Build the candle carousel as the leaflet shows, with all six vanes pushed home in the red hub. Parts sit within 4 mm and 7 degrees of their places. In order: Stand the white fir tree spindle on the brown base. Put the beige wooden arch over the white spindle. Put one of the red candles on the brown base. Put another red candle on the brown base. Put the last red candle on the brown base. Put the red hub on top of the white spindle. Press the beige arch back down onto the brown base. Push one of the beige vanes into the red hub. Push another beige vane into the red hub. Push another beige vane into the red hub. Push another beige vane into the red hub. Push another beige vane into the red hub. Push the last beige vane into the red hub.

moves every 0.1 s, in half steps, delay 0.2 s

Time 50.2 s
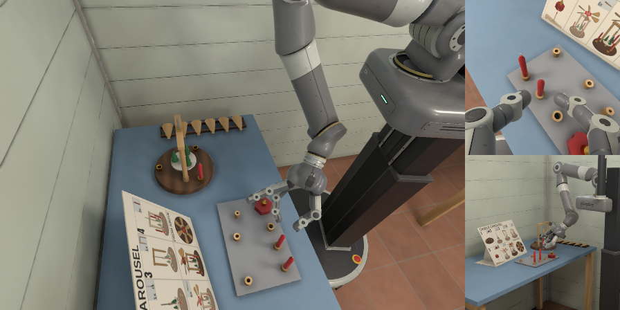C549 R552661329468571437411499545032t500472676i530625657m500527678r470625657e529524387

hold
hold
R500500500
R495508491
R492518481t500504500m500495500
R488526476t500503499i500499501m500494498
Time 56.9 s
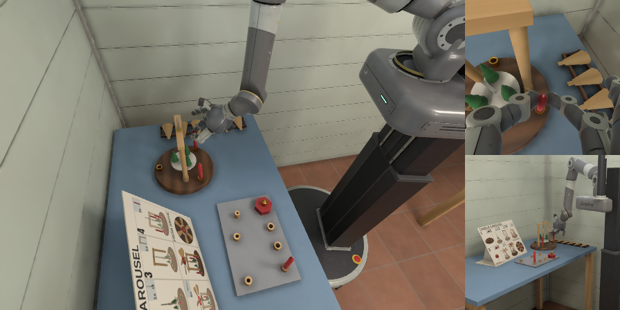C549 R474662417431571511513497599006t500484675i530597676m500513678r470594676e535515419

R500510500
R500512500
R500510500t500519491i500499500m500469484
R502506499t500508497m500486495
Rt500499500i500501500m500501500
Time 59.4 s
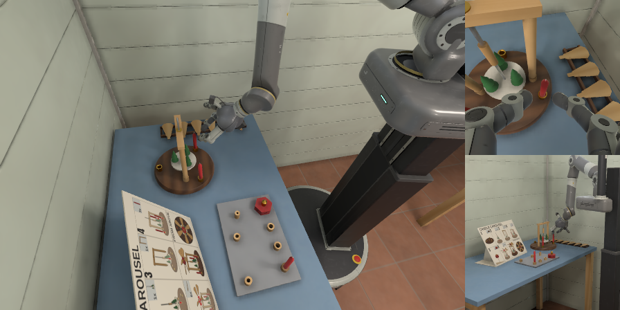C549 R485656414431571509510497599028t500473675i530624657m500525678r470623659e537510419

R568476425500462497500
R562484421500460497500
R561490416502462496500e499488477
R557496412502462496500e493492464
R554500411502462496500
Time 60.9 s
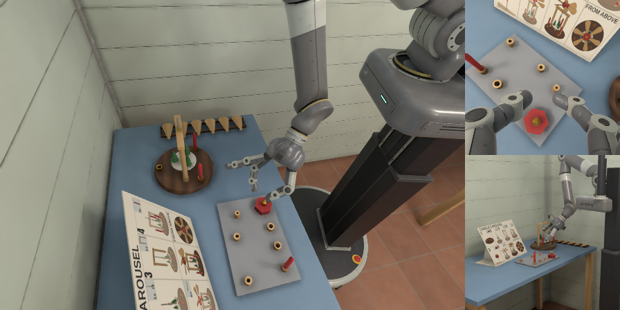C549 R535652346461579452419495558028t500473675i530624657m500525678r470622659e537502392

R571504426502462493500
R572502427502462493500
R575498428502466496500
R578498431502468496500
R571498439500476497500e521500431
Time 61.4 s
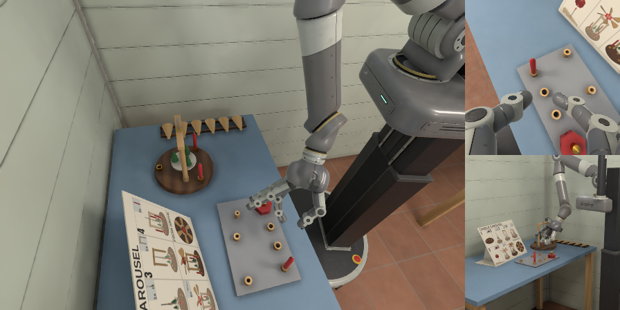C549 R555653325484581444403498526028t500473675i530624657m500525678r470622659e538503376

R559498452500488497500e520502439
R540498467e512502461
R520498483500498500500e506502482
hold
hold
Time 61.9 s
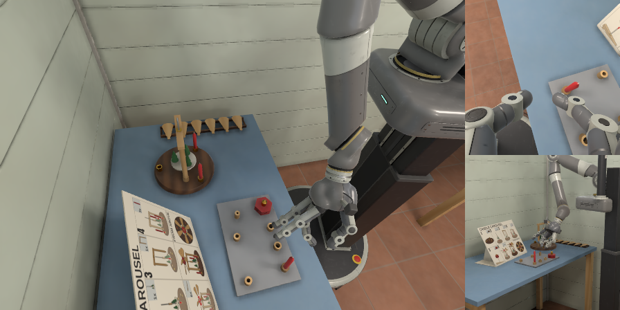C549 R570653311493582443401500512028t500473675i530624657m500525678r470622659e543503359

R500500500
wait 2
B507500500
B521500500
R496500501 B535500500
B541500500
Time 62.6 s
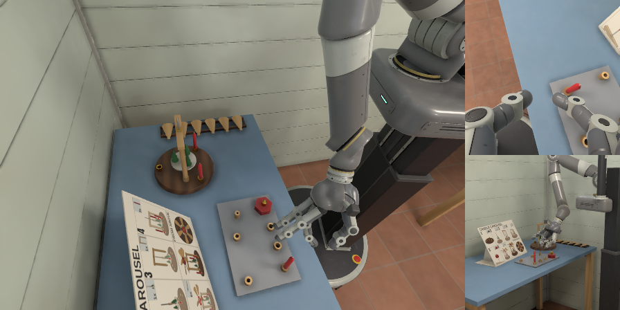C549 R570653311493582443401500511028t500473675i530624657m500525678r470622659e542503359

B536500500
B523500500
hold
hold
hold
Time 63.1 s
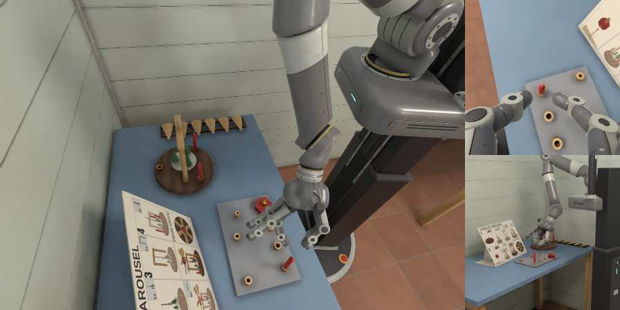C549 R552653311494582443401500511028t500473675i530624657m500525678r470622659e524503359

hold
hold
hold
hold
R502514506t500498500m500502500
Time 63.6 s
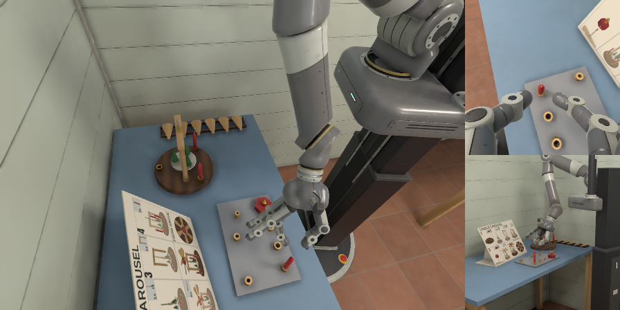C549 R552653311494582443401500511028t500473675i530624657m500525678r470622659e524503359

R502528509
R501532504
R500528497
R501520494
R499508496
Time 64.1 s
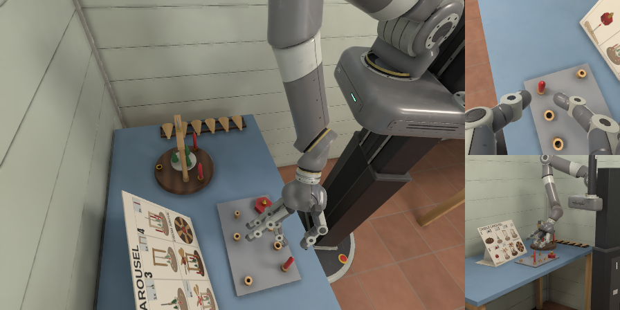C549 R552657312494582443401500511031t500472675i530624657m500526678r470622659e522508359

hold
R500500500
hold
hold
R498510491
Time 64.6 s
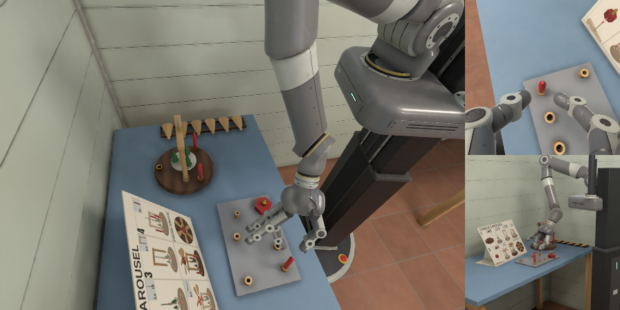C549 R552660311494582443401500511032t500471675i530624657m500527678r470622659e521511358

R498522481t500503500m500496500r500502498
R498530476t500504500m500495500
R499532477m500496500
R498528481t500504499i500499501m500493498r500502498e502526477
R499522486t500501500i500501499m500499500r500503497
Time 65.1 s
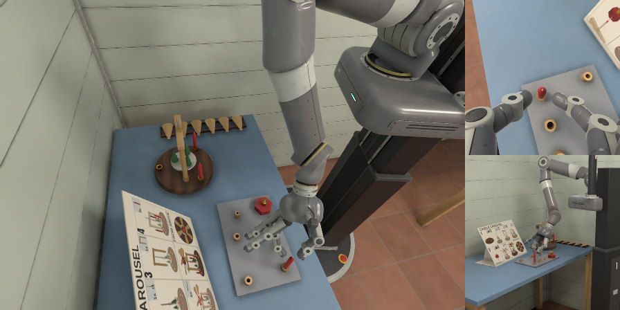C549 R552665307494582443401500511026t500474675i530624657m500523678r470621660e521516355

R501514492t500503499i500499501m500494498r500503497
Rt500500501i500501499m500502501r500505496
hold
Rt500502501m500499501
Rt500504500m500496500r500501499
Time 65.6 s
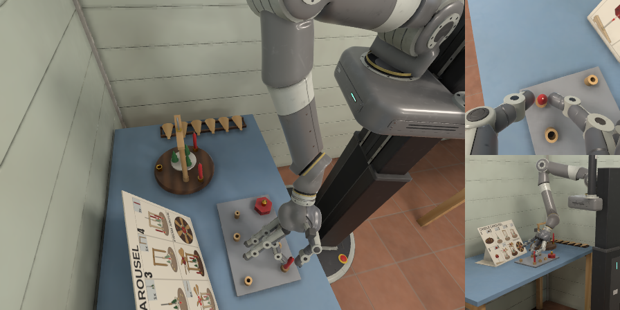C549 R552669304494582443401500511020t500476675i530624657m500519677r470622659e521521352

Rt500505500
Rt500505500m500495500
Rt500505500m500496500
Rt500505500m500496500
Rt500504498i500499501m500493497r500499501
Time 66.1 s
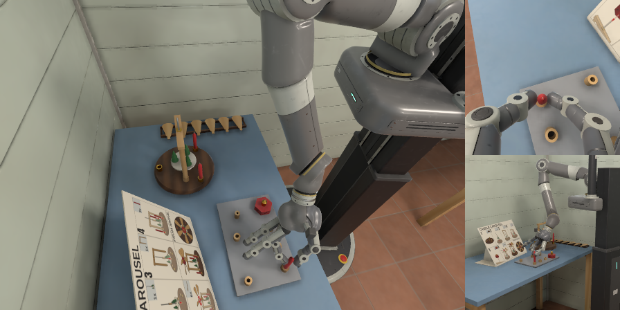C549 R552669304493582443401500511012t500481676i530625657m500516678r470625657e521521352

Rt500513494i500494505m500479490r500495504
Rt500521490i500493506m500467482r500493506
Rt500522489i500492506m500466481r500493506
Rt500523489i500492506m500465481r500492506
Ri500492506r500492506
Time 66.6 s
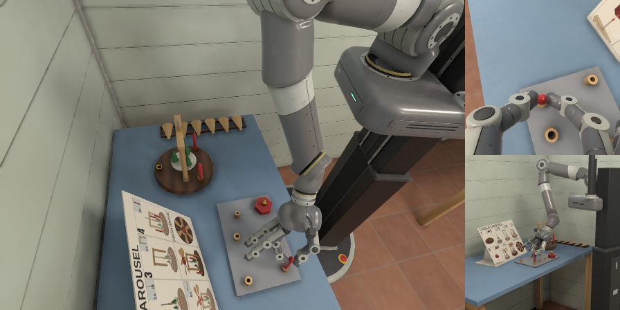C549 R552669304493582443401500511007t500483675i530619661m500514677r470619661e521521352

Ri500492505r500492506
Ri500492505r500492505
Ri500492505r500493504
R500496500i500492505
R500480500i500492505r500494503
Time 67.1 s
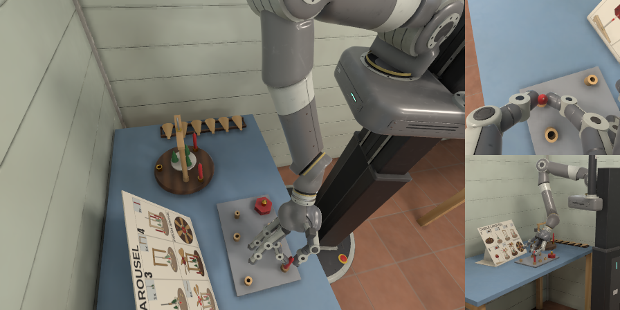C549 R552669304493582443401500511007t500484675i530607670m500514677r470607670e521521352

R498460501i500493504r500494503
R495444504503502500500r500494503
R489434509507502499500i500498501r500495502
R469426515517504502500r500495502e543390524
R445424522527504504500e559378527
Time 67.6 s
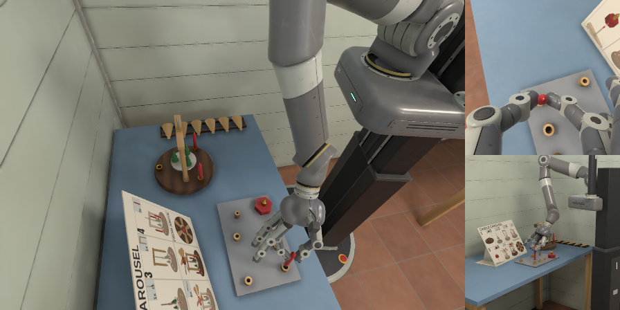C549 R551660305493583444401500512007t500484675i530597676m500514677r470599675e523512353

R432432525535506505500e579382505
R423442522537506503500e594400479
R417446522534504503500e590422474
R411448527529504504500
R406450534524504504500
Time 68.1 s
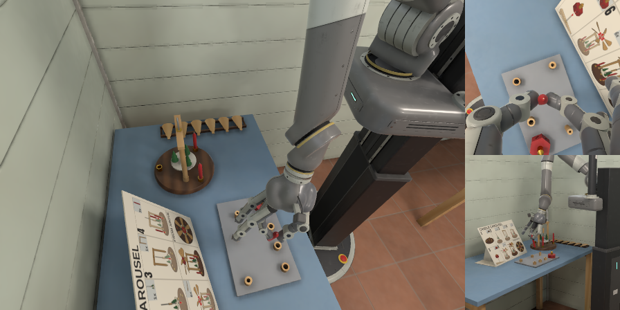C549 R534642312488594469402493516007t500484675i530597676m500514677r470595676e540482356

R406454537518502503500
R407456541514500501500
R409458547510500500500
R410460551504498499500
R411460555
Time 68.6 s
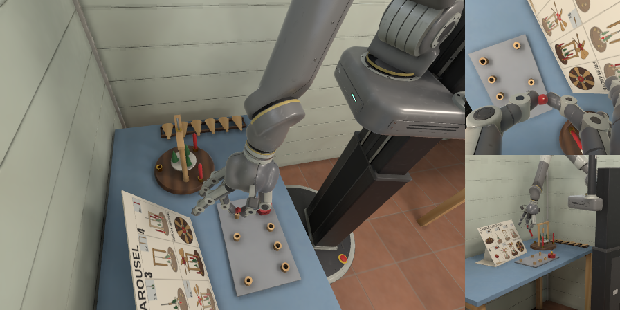C549 R509629322486598486402488516007t500484675i530597676m500514677r470595676e551472358

R413462559497496500500
R418462560496496498500
R419464565493496498500
R420468569490494498500
R422472572490494498500
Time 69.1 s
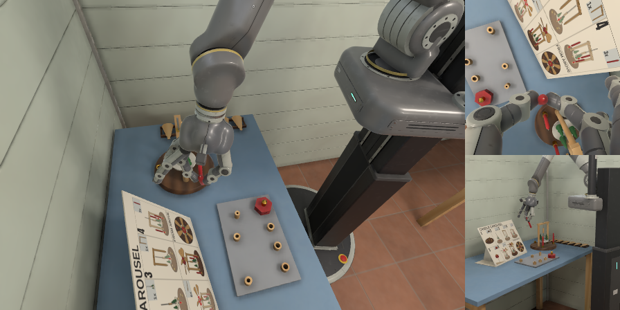C549 R486618338488598484401490513007t500484675i530597676m500514677r470595676e545470376

R422476575487494497500
R424480578485494497500
R425488582485494497500
R430498584485494497500
R432510584482494497500
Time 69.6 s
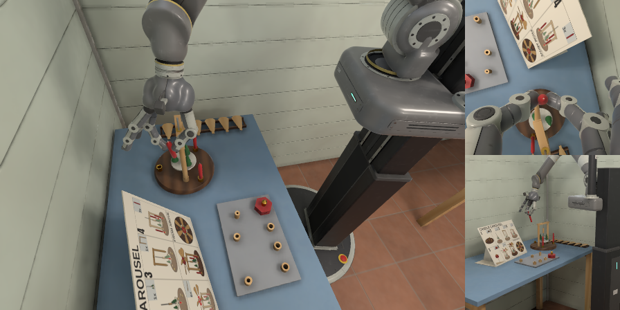C549 R465612358492596473401493508007t500484675i530597676m500514677r470595676e538475399

R438528585482494497500
R444544583482494497500
R451564572482494497500
R460580562480494498500
R471594547480494498500
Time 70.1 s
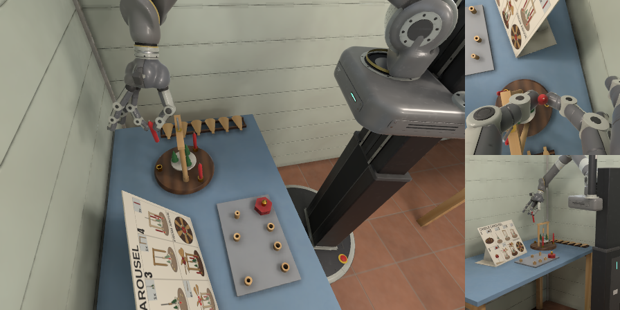C549 R448618381497590457400498502007t500484675i530597676m500514677r470595676e528493421

R479602538483494498500
R486604524487494500500
R491602515490498500500
R497590505
R500572503498500501500
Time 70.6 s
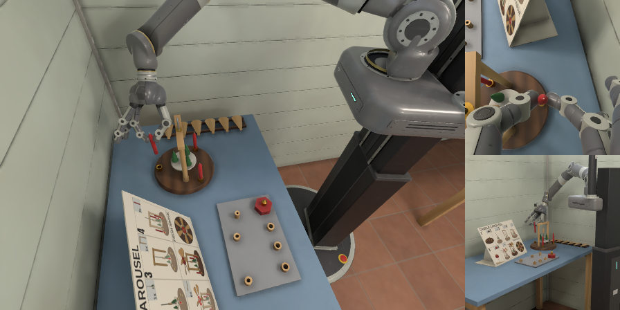C549 R441645391503583444400500495007t500484675i530597676m500514677r470595676e519525433

R500544500
R500520500
R500506500
hold
hold
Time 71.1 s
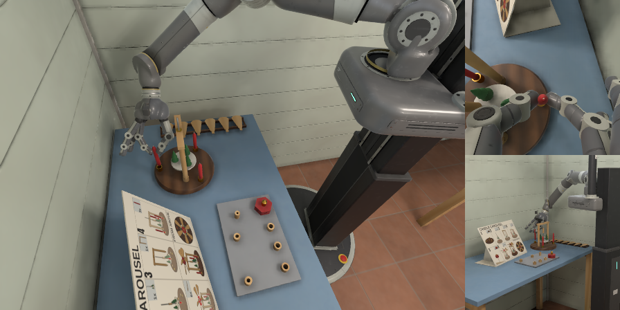C549 R441659392503582442400500495007t500484675i530597676m500514677r470595676e517541433

hold
R499500498
R500506497501500502500
R502510496501500504500
R502510496501500504500
R502510499
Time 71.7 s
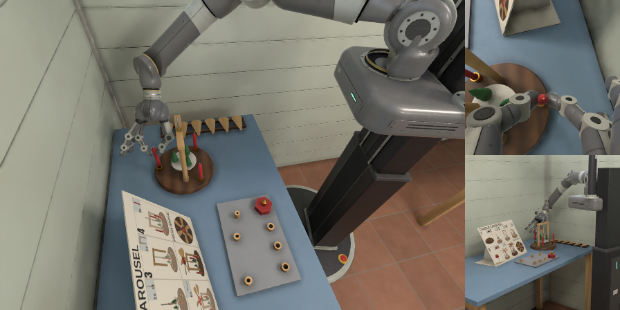C549 R441660392502582443400499495007t500484675i530597676m500514677r470595676e517541433

R500512500
R500512500
R500510500
R500510500
R500512500
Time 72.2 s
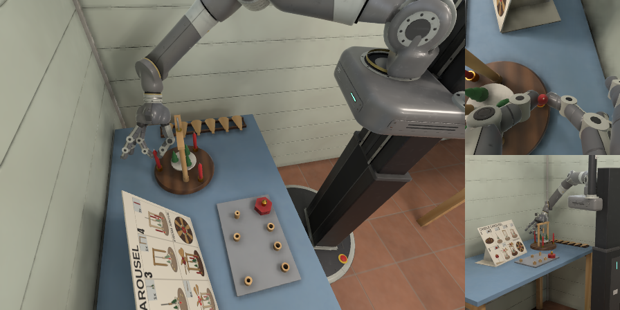C549 R441663391501582443400498495007t500484675i530597676m500514677r470595676e517543433

R500512500
R500510500t500521490m500467482
R500508500t500510496m500483493
Rt500499500m500500501
Rt500498500m500501500
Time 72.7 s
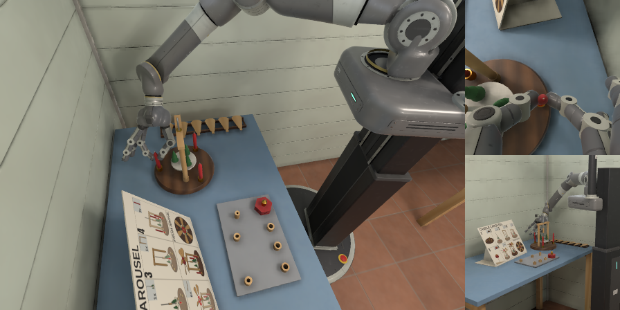C549 R441666391501582443400498495007t500484675i530597676m500514677r470595676e517545433

Rt500498500m500502500
Rt500497500m500503499
Rt500493500i500509495m500508500r500510495
Rt500492500i500516491m500508500r500519489
Rt500495500i500516490r500520488
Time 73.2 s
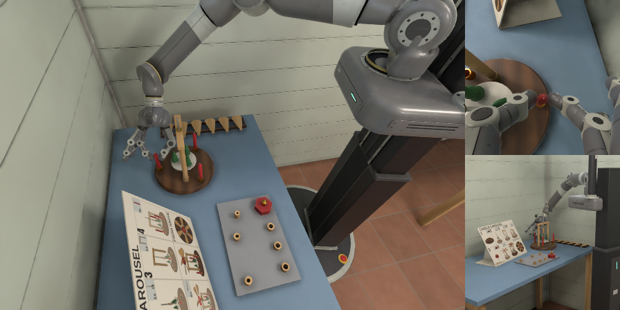C549 R441666391501582443400498495014t500480675i530597676m500517678r470595676e517546433

Ri500513491r500518488
Rr500511492
Ri500508494r500508494
hold
Ri500505496r500503497
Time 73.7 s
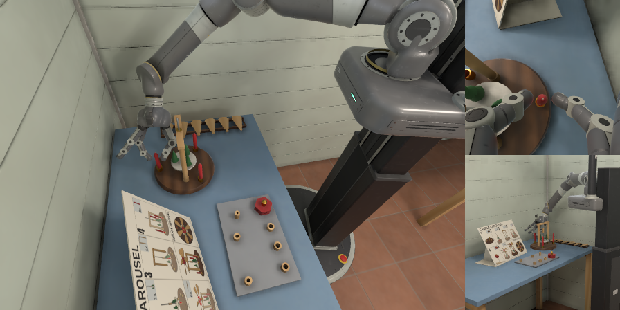C549 R441666391501582443400498495027t500474676i530615665m500524678r470621660e517546433

Ri500506495r500501499
Rt500498500m500501500
R501488507t500490500m500510500
R500472518t500482500i500502498m500518500
R500454531t500478500i500502498m500522500
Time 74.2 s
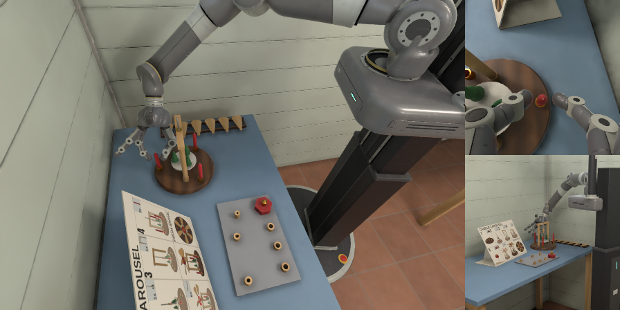C549 R441666392501582443400498495029t500473676i530623659m500525678r470625657e517546433

R500442541
R501432548i500503497
R502424550t500495500m500503500e520450527
R502416553e524446526
R505410556e522446523
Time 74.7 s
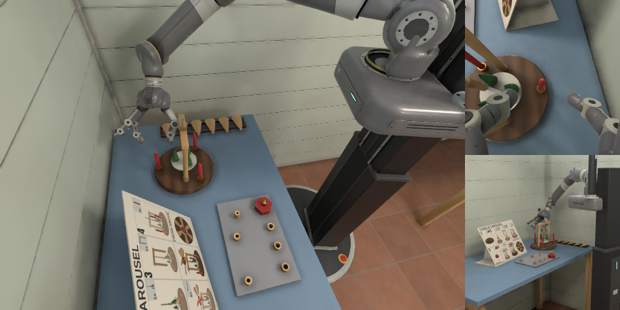C549 R441651402500582443400497496073t500451676i530622659m500548678r470625657e520536437

R507410556
R508410553
R510408549
R512406549
R517406546
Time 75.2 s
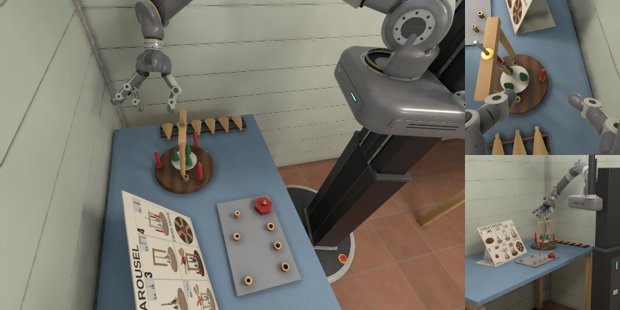C549 R443626417500582443400497496076t500449676i530622659m500548678r470625657e526520444

R522406542
R530406533
R539406522
R552416506503500497500
R562432487507502496500
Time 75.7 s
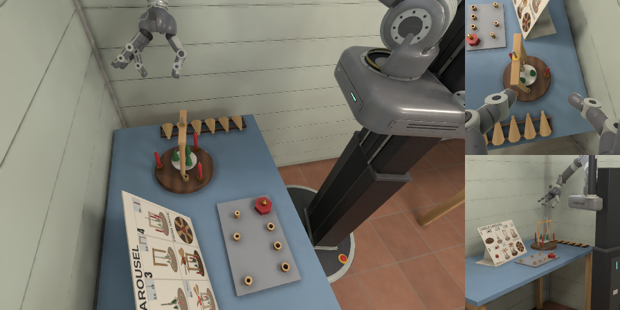C549 R449601428500582443400497496076t500449676i530622659m500548678r470625657e536503447

R570456465515504496500
R573482450525508492500
R571506439531510490500
R567522437532512492500
R564536436532512492500
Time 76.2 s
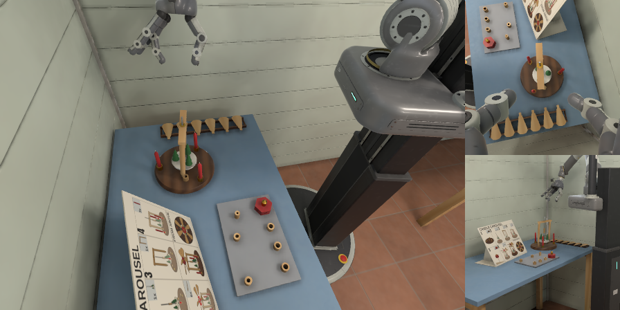C549 R467588421500590456400501501076t500449676i530622659m500548678r470625657e550479439

R567546437533512493500e515460428
R564554436530512496500e509472433
R563560438526510497500
R561564442519510498500
R560570447516510500500
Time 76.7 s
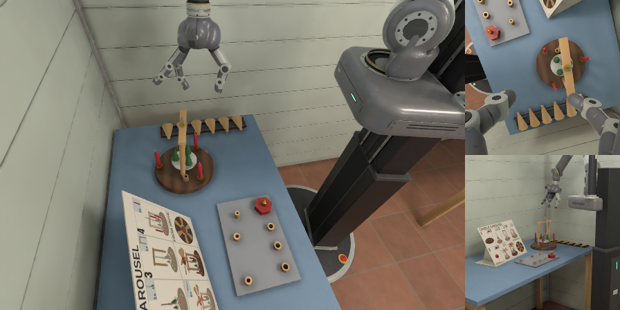C549 R485601404502599483401504514076t500449676i530622659m500548678r470625657e556465419

R560572453511508501500
R560574456507508502500
R559578459501508504500
R560580463497506505500
R561580467489504506500
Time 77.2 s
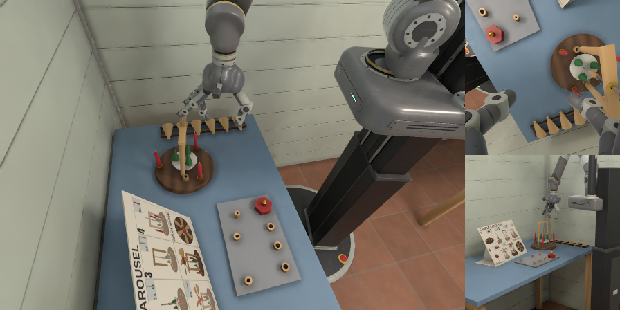C549 R502621390500600494403502523076t500449676i530622659m500548678r470625657e550465406

R562582472485504507500
R562582475481504508500
R562582477475504510500
R562578477469502510500
R559570480465502511500e469616642
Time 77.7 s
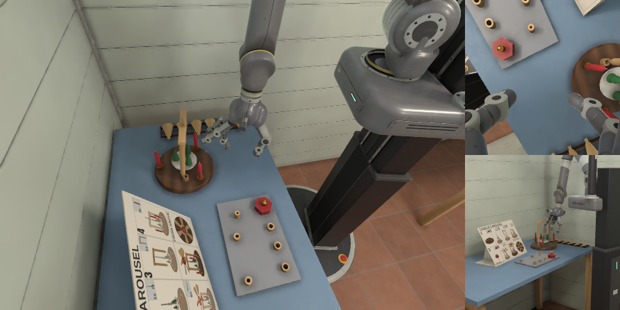C549 R518644382494598482404499527076t500449676i530622659m500548678r470625657e537477409

R552564478465502511500e488626642
R548558473464500509500e510634644
R547556472464500509500e522636627
R546556467466500510500e522634599
R542558460472500507500
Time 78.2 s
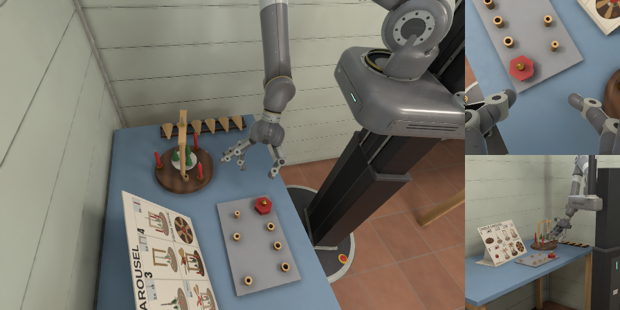C549 R533662374486587453404500528076t500449676i530622659m500548678r470625657e530508443

R531554459483500504500
R518544465491500502500
R505528478
R500514490
hold
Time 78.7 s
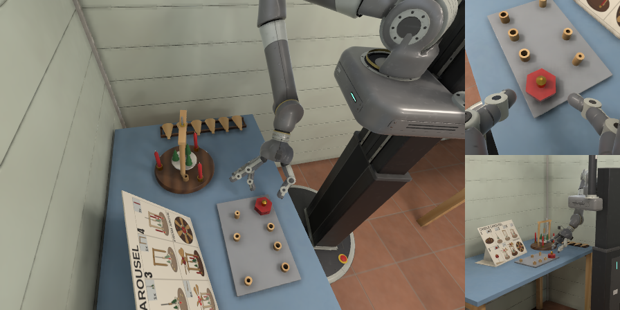C549 R542675364482576438404500528076t500449676i530622659m500548678r470625657e533539457

hold
R497510490
R496522480t500504500i500503497m500496500
R494528474t500505500m500495500
R492530475t500505500
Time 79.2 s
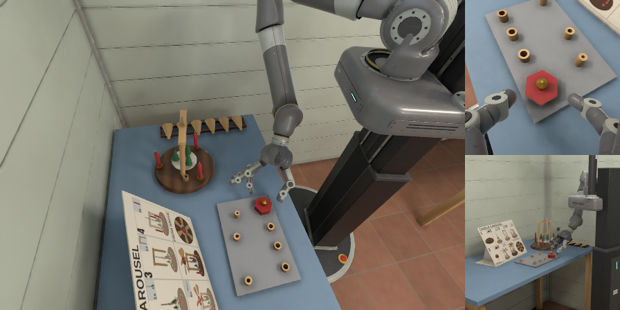C549 R541677361482576438404500528076t500449676i530622659m500548678r470625657e531542456

R493526479t500506499i500502498m500492499r500498502
R496520485t500502500i500503497m500499500r500500499
R498510491i500505496
hold
R500500500i500503497r500503497
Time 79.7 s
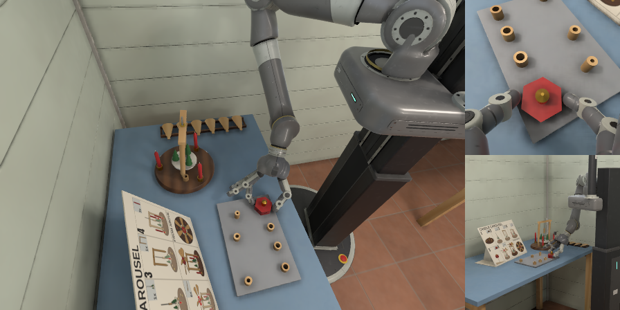C549 R539684356482576438404500528063t500455675i530621660m500541678r470623658e527550450

Rt500504500m500496500
Rt500505500m500495500
Rt500505500m500495500
Rt500505500m500495500
Rt500505500m500495500
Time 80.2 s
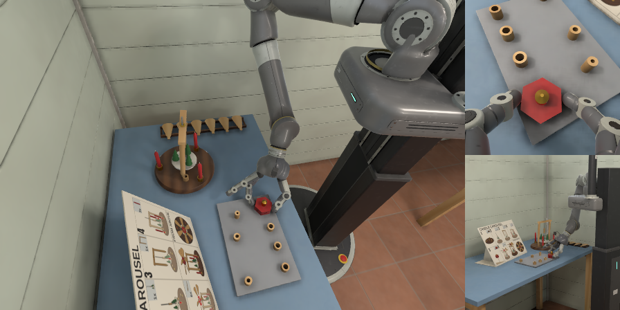C549 R539684356482576438404500528058t500458676i530625657m500539678r470620661e527551450

Rt500501500m500495500
Rt500504499i500499501m500492498r500504497
Rt500514497i500494505m500478494r500501499
Rt500524493i500493506m500466488r500496503
Rt500526493i500492506m500464487r500492506
Rt500527492i500492506m500463486r500492506
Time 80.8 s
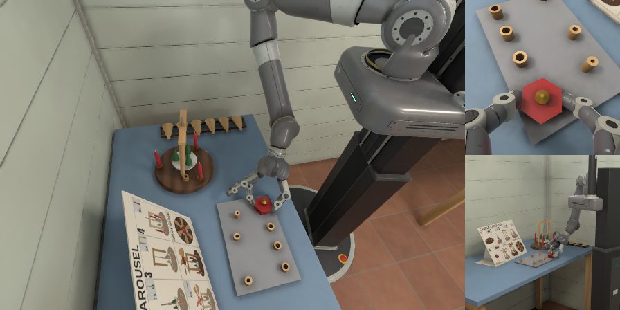C549 R539684356482577438404500528050t500461676i530621660m500535678r470622660e527551450

Ri500492506m500462486r500492506
Ri500492505r500492505
Ri500492505r500492505
Ri500492505r500492505
R500496500i500492505r500492505
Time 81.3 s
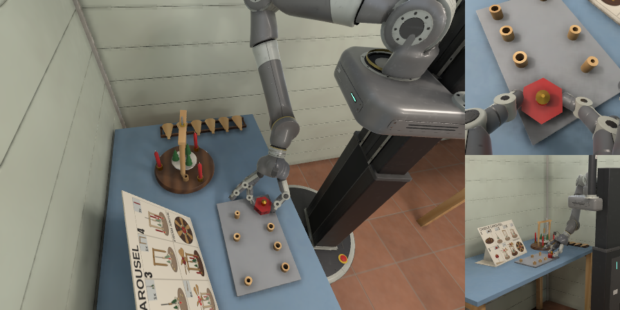C549 R539684356482577438404500528049t500462675i530609669m500535678r470609669e527551450

R498478501500502500500i500492505r500492504
R493456504500504500500
R472434507500510497500
R452422511501520494500r500496501
R437420515499528493500e514408504
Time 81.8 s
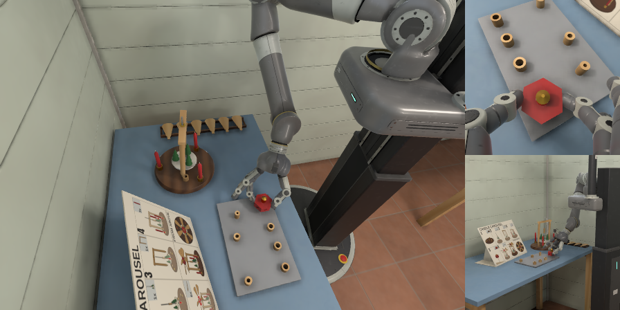C549 R538678356481577439405501531049t500462675i530599675m500535678r470598675e527546450

R429424515499534493500e516412500
R423426514501536494500
R422426512502536496500
R422426512502536496500
R425426510502536496500
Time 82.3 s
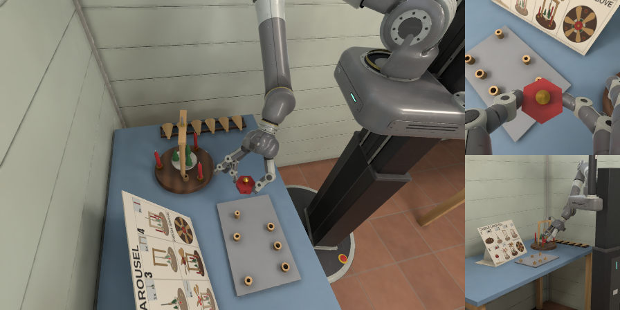C549 R519656361469579447418506557049t500462675i530598676m500535678r470594676e531521450

R428424510503536497500
R429420512503536500500
R433418514504538502500
R434416518504538502500
R438418523504536502500
